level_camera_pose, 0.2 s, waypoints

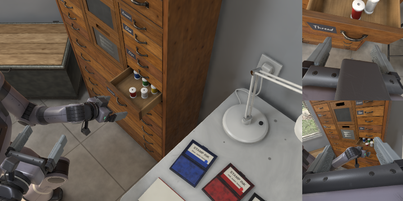R -303 722 365, 28 13 95, 96 0 -29, 94. L -172 1029 646, 54 66 52, 69 1 -72, 94. Camera 1782, -2 84 55, 100 3 0
R424681341528513595596500471094 L457757412554566552569501428094

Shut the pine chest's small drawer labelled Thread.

L470757425
